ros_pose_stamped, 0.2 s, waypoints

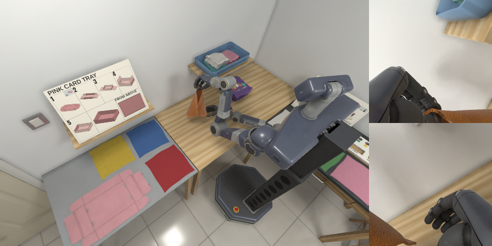R 576 87 90, 38 87 -30, 92 -39 4, 35, tips 15 22 124, 21 72 125, 4 72 125, -12 72 122, -28 74 109. L 580 185 407, 36 41 -84, -92 29 -25, 0, tips 15 -38 125, 21 -51 126, 4 -49 125, -13 -47 122, -27 -49 110. Base. Camera -64 766 1225, 47 -35 -81, -57 -82 2
right_pose: {position: {x: 0.5756, y: 0.0872, z: 0.0896}, orientation: {x: -0.665, y: -0.457, z: -0.501, w: 0.313}}
right_gripper: {position: 0.0347}
right_thumb: {thumb_x: 0.0146, thumb_y: 0.0223, thumb_z: 0.1240}
right_index: {index_x: 0.0211, index_y: 0.0719, index_z: 0.1251}
right_middle: {middle_x: 0.0040, middle_y: 0.0721, middle_z: 0.1252}
right_ring: {ring_x: -0.0124, ring_y: 0.0724, ring_z: 0.1215}
right_little: {little_x: -0.0278, little_y: 0.0741, little_z: 0.1091}
left_pose: {position: {x: 0.5797, y: 0.1850, z: 0.4069}, orientation: {x: -0.595, y: 0.752, z: 0.051, w: 0.279}}
left_gripper: {position: 0.0000}
left_thumb: {thumb_x: 0.0148, thumb_y: -0.0376, thumb_z: 0.1251}
left_index: {index_x: 0.0214, index_y: -0.0509, index_z: 0.1258}
left_middle: {middle_x: 0.0040, middle_y: -0.0495, middle_z: 0.1255}
left_ring: {ring_x: -0.0129, ring_y: -0.0472, ring_z: 0.1218}
left_little: {little_x: -0.0272, little_y: -0.0494, little_z: 0.1096}
base: {forward: 0.0000, left: 0.0000, turn_left: 0.000}

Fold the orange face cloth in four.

right_pose: {position: {x: 0.5759, y: 0.0906, z: 0.0890}, orientation: {x: -0.674, y: -0.438, z: -0.513, w: 0.302}}
right_gripper: {position: 0.0344}
right_thumb: {thumb_x: 0.0147, thumb_y: 0.0222, thumb_z: 0.1240}
right_middle: {middle_x: 0.0040, middle_y: 0.0713, middle_z: 0.1252}
right_little: {little_x: -0.0278, little_y: 0.0735, little_z: 0.1091}
left_pose: {position: {x: 0.5796, y: 0.1852, z: 0.4070}, orientation: {x: -0.595, y: 0.752, z: 0.051, w: 0.279}}
left_thumb: {thumb_x: 0.0167, thumb_y: -0.0585, thumb_z: 0.1173}
left_index: {index_x: 0.0198, index_y: -0.0384, index_z: 0.1209}
left_middle: {middle_x: 0.0044, middle_y: -0.0447, middle_z: 0.1230}
left_ring: {ring_x: -0.0129, ring_y: -0.0471, ring_z: 0.1218}
left_little: {little_x: -0.0271, little_y: -0.0494, little_z: 0.1096}
base: {forward: -0.0001, left: 0.0002, turn_left: 0.000}
